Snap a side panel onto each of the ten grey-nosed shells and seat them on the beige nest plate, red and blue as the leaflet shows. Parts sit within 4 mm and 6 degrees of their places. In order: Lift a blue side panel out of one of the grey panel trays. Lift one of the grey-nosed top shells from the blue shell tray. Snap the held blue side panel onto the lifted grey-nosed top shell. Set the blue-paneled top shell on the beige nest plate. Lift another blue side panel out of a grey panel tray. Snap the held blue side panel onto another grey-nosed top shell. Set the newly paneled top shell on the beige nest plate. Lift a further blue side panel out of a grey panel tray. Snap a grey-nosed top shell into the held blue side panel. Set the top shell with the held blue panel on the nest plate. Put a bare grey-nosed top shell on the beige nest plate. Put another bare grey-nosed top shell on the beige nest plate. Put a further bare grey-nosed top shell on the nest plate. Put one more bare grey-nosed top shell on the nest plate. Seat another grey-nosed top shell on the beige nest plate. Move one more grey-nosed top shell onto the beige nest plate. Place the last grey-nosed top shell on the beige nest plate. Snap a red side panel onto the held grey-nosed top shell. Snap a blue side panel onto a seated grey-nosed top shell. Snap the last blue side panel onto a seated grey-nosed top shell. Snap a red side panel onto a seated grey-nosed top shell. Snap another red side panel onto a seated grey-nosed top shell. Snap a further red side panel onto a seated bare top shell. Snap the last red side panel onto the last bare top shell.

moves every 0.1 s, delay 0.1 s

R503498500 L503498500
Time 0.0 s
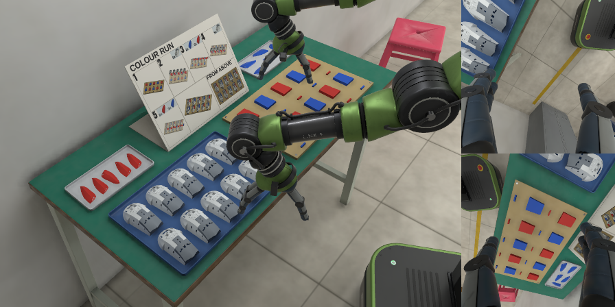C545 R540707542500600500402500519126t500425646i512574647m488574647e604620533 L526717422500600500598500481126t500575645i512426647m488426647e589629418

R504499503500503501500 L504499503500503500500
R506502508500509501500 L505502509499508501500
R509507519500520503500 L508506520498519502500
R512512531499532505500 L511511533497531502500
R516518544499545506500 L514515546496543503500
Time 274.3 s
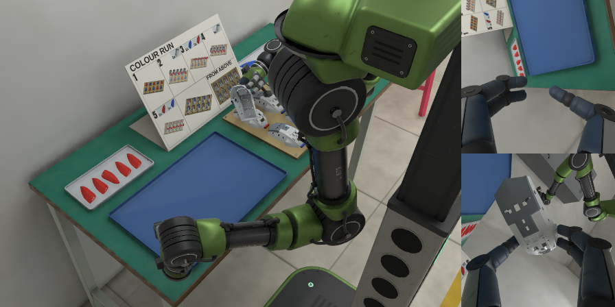C545 R508718535471485405571430489054t500465645i512536646m488536646e583695515 L466731401469566568520575437031t500524630i512476630m488476630e557700407

L551502422468507489500
L552502422468507489500
L551502422468507489500
L551502422468507489500
L551502423468506489500
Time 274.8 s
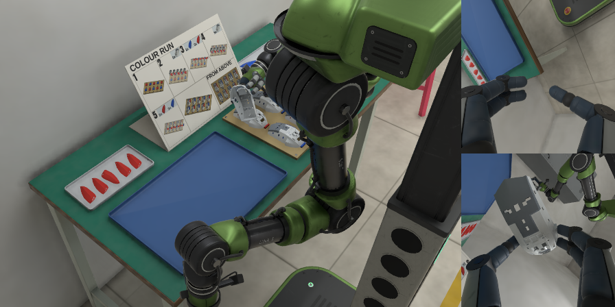C545 R508718535471485405571430489054t500465645i512536646m488536646e583695515 L486732370485592537521539411031t500524630i512476630m488476630e557698415

L548502427469506489500
L544502433472506490500
L535502447477505492500
L525502461483503494500
L515502477
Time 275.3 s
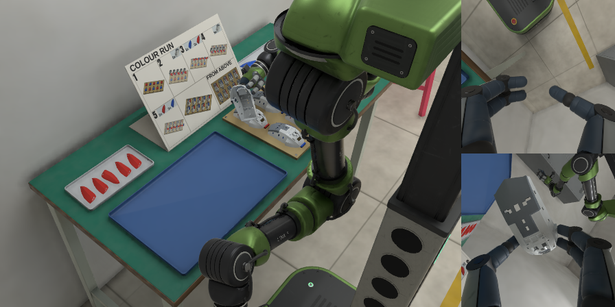C545 R508718535471485405571430489054t500465645i512536646m488536646e583695515 L504733344499600503518503402031t500524630i512476630m488476630e557696423

hold
hold
L501500498499501500500
hold
hold
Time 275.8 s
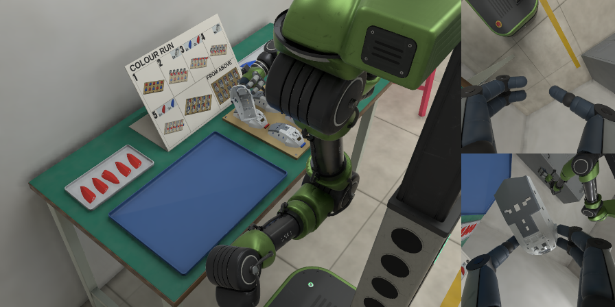C545 R508718535471485405571430489054t500465645i512536646m488536646e583695515 L506733340501600496516496401031t500524630i512476630m488476630e557696424

R497499497 L501500499
R494499494
R489499491
R487500489
R486500489t500520496i500481496
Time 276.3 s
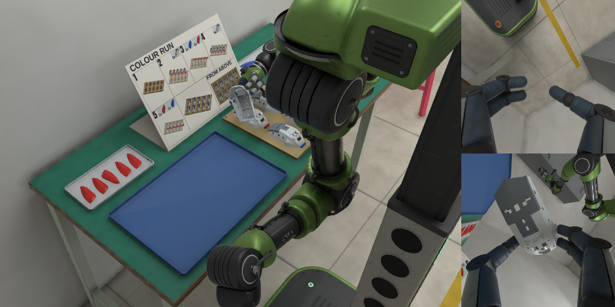C545 R506718533471485405571430489054t500465645i512536646m488536646e582695514 L506733340501600496516496401031t500524630i512476630m488476630e557696424

R488500490
R492499492
hold
hold
hold
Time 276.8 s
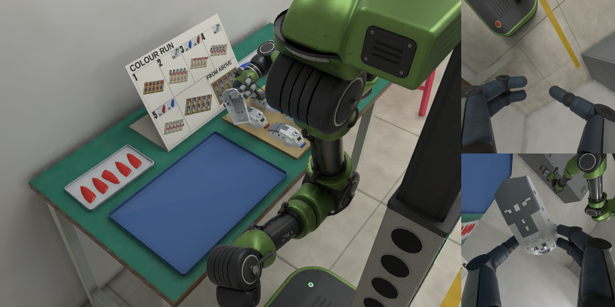C545 R502718530471485405571430489054t500464645i512536646m488536646e581695513 L506733340501600496516496401031t500524630i512476630m488476630e557696424

hold
hold
B502498494
B505493484
B508488473
B511483463
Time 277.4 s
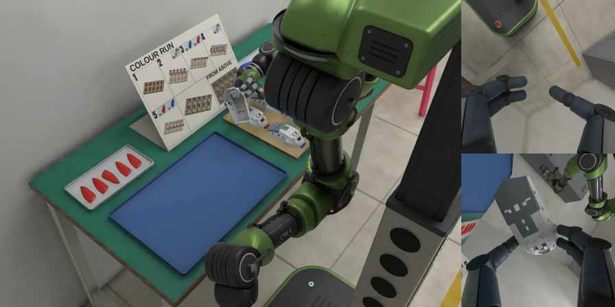C545 R505718534468485406571430487054t500464645i512536646m488536646e585695516 L504734344501600496513496401031t500524630i512476630m488476630e557696429

Ri500482496 B514478452
R502500502 B517473443
B519470435
Rm500484497 B520468429
B521466424
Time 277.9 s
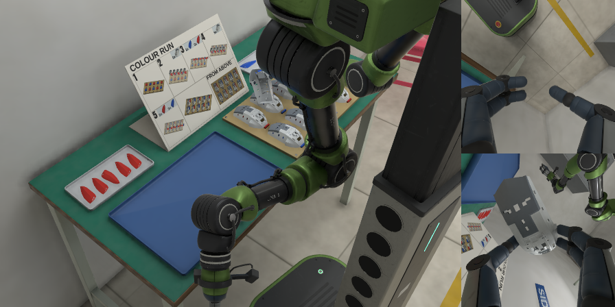C545 R530718564450485415567430473054t500464645i512536646m488535646e607695531 L491733378500600496493496400031t500524630i512476630m488476630e561696451

B522464421
B523463419
B522463419
B522463421
B521465425
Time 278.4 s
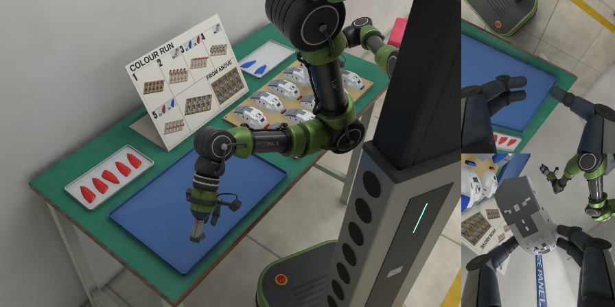C545 R577719595428485433556430455054t500464645i512536646m488536646e640695542 L486733429499600496464496407031t500524630i512476630m488476630e573696479

B520468430
B518472436
B516475444
B513479454
B510484464
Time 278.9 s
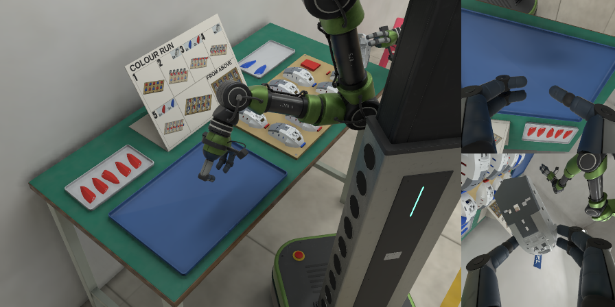C545 R620718610414485452544430443054t500464645i512536646m488536646e667695543 L492733470498600496443496418031t500524630i512476630m488476630e588696497

B507489475
B504494487
hold
hold
hold
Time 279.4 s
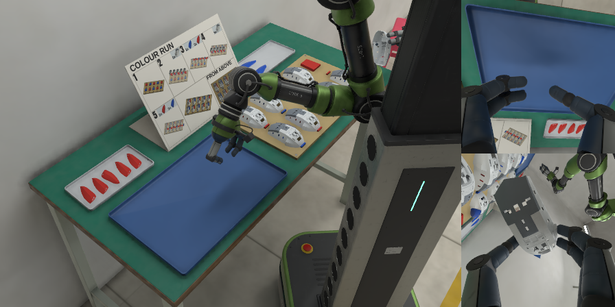C545 R632718612411485457540430440054t500464645i512536646m488536646e673695543 L496733480498600497438496421031t500524630i512476630m488476630e591696500

hold
hold
hold
hold
hold
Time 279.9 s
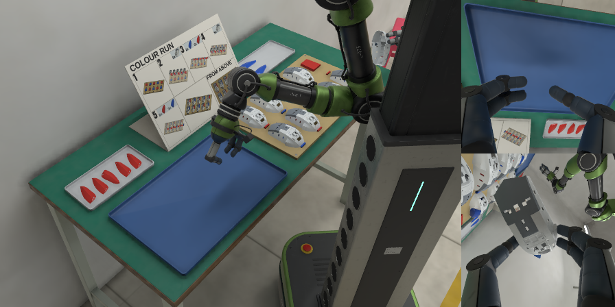C545 R632718612411485457540430441054t500464645i512536646m488536646e673695543 L495733480498600497438496421031t500524630i512476630m488476630e592696500

hold
L492502500
L482504502
L463508504
L445511506
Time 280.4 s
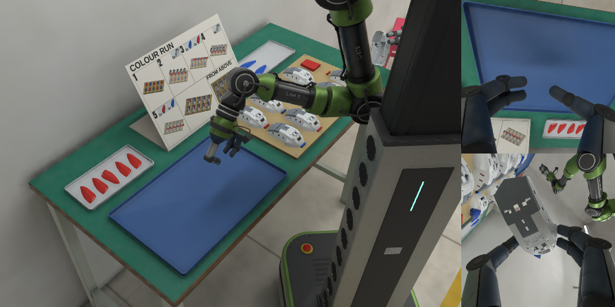C545 R632718612411485457540430441054t500464645i512536646m488536646e673695543 L493734480498600497439496421031t500524630i512476630m488476630e587698500

L427515508
L416517510
L409518512
L407518512
L407518512
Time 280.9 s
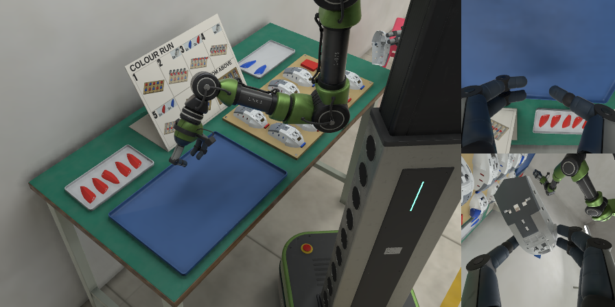C545 R632718612411485457540430440054t500464645i512536646m488536646e673695543 L463741484498600497439496421031t500524630i512476630m488476630e556703498

L407518512
L407518512
L408518512
L413517511
L421515510
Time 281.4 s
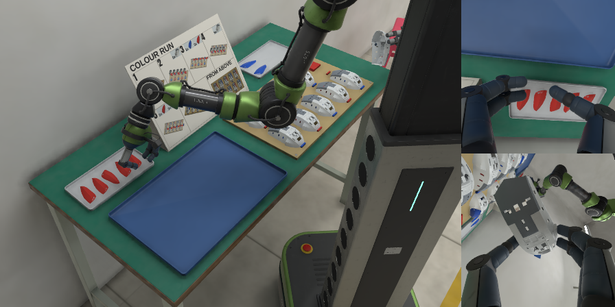C545 R632718612411485457540430440054t500464645i512536646m488536646e673695543 L427748488499600497439497421031t500524630i512476630m488476630e521696500

L438511507
L456508505
L476504503
L489501501
hold
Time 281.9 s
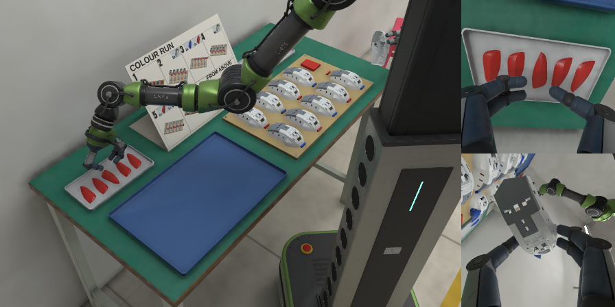C545 R631718612411485457540430441054t500464645i512536646m488536646e673695543 L406752490499600497438496421031t500524630i512476630m488476630e503687501

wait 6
L502499499
hold
hold
L502499499
hold
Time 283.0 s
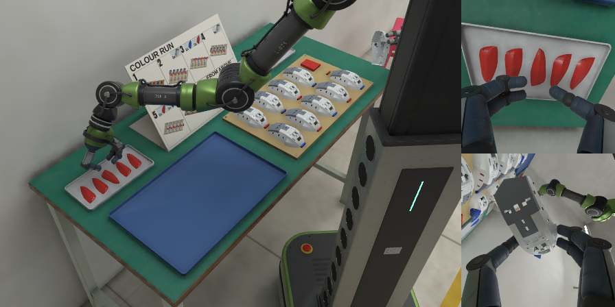C545 R631718612411485457540430441054t500464645i512536646m488536646e673695543 L406752490498600497438496421031t500524630i512476630m488476630e503687501

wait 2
L501502499t500498500i500502500m500502500
L501506499t500498499i500501500m500501500
L501512499t500498500i500502500m500502500
L501517498t500498499m500501500
L502521498501501500500t500500501
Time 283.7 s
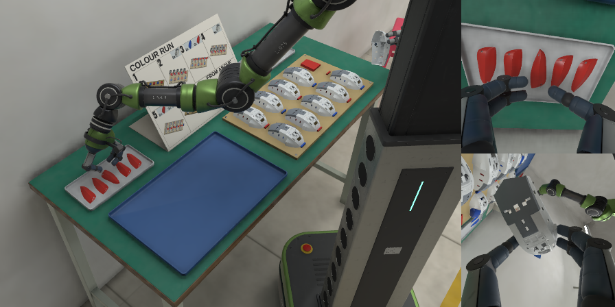C545 R631718612411485457540430441054t500464645i512536646m488536646e673695543 L406756490498600497438496421027t500522629i512478630m488478630e503687501

L502523498
L502520499
L502516499
L502510499
L501506499500500501500
